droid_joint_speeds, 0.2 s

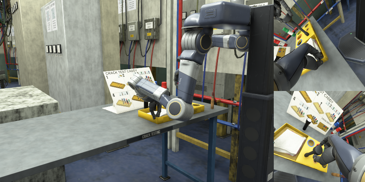R joints 5 92 -103 118 53 -96 120, 361 12 185, 0 1 -100, 100 -8 0, 22, tips 21 24 124, 15 75 125, 6 45 63, -10 43 56, -22 42 51. L joints 86 22 -75 99 60 -105 -86, 340 227 38, -1 0 -100, 0 100 0, 0, tips 15 -40 124, 24 -52 126, 7 -53 125, -10 -43 56, -22 -42 51. Torso joints 636. Base. Camera -556 981 420, 80 -57 -20, -58 -81 -2

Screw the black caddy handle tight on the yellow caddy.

[0.00, 0.00, 0.00, 0.00, 0.00, 0.00, 0.00, 0.64, -0.015, -0.044, 0.003, -0.001, 0.040, 0.000, 0.000, -0.004, 0.028, 0.002, 0.000, 0.016, -0.001, -0.003, 0.012, -0.01, 0.00, 0.00, 0.00, 0.00, 0.00, 0.00, 1.00, 0.000, 0.000, 0.000, 0.000, 0.000, 0.000, 0.000, 0.000, 0.000, 0.000, 0.000, 0.000, 0.000, 0.000, 0.000, 0.000, 0.000, 0.000, 0.00]
